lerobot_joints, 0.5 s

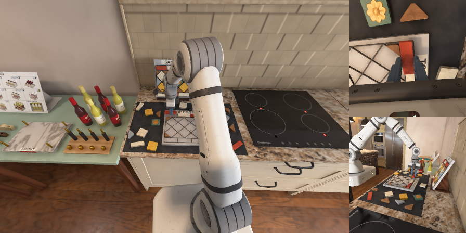R joints -12 38 99 0 44 -72, 605 116 973, 0 1 -100, 99 -12 0, 23. Torso joints 574. Base. Camera 2 143 1603, 66 -5 -75, -8 -100 0
{"j1.pos": -11.9, "j2.pos": 37.7, "j3.pos": 98.7, "j4.pos": 0.4, "j5.pos": 43.5, "j6.pos": -71.5, "grip.pos": 21, "t1.pos": 574.2, "forward.pos": 0.0, "left.pos": 0.0, "turn_left.pos": 0.0}

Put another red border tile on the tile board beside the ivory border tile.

{"j1.pos": -11.0, "j2.pos": 37.9, "j3.pos": 99.2, "j4.pos": 0.0, "j5.pos": 42.8, "j6.pos": -72.4, "grip.pos": 0, "t1.pos": 574.2, "forward.pos": 0.0, "left.pos": 0.0, "turn_left.pos": 0.0}
